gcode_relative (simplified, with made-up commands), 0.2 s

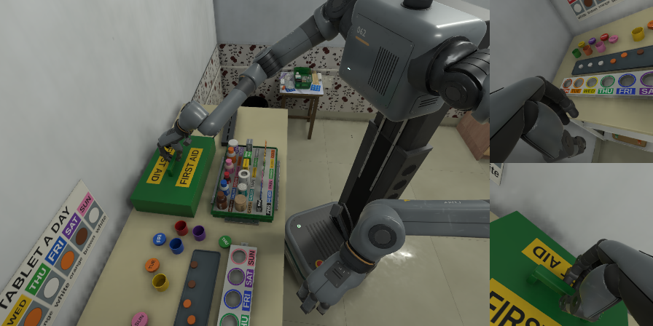R 706 -211 118, 0 0 -100, 90 -44 1, 13, tips 17 30 124, 25 60 124, 6 60 124, -13 40 66. L 470 405 194, 0 0 -100, -95 -30 0, 29, tips 17 -24 124, 26 -70 125, 6 -69 125, -13 -40 66. Base. Camera 671 551 833, -21 -65 -73, -94 33 -2

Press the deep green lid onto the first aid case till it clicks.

T1 G91 G1 X0.0 Y0.0 Z0.0 A0.0 B0.0 C0.0 S0.0
T1 M100 (thumb) 3.0 21.1 -10.3
T1 M100 (index) -1.1 -9.8 -3.2
T1 M100 (middle) 0.0 -9.9 -5.1
T1 M100 (ring) 0.1 0.1 -2.7
